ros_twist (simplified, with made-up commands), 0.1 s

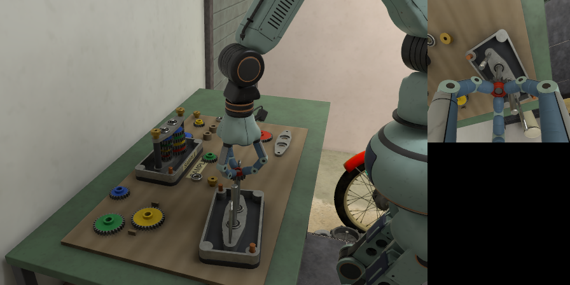R 374 282 903, 1 0 -100, -65 76 0, 19, tips 0 -18 132, 15 9 132, -15 8 132. Base. Camera 167 985 1353, 31 -84 -45, -94 -35 -1

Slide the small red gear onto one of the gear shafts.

twist: {linear: {x: -0.004, y: -0.002, z: -0.212}, angular: {x: 0.00, y: 0.00, z: 0.00}}
gripper: {position: 0.004}
thumb: {thumb_x: 0.000, thumb_y: 0.000, thumb_z: 0.000}
index: {index_x: 0.000, index_y: 0.000, index_z: 0.000}
middle: {middle_x: 0.000, middle_y: 0.000, middle_z: 0.000}
cmd_vel: {linear: {x: 0.000, y: 0.000}, angular: {z: 0.00}}
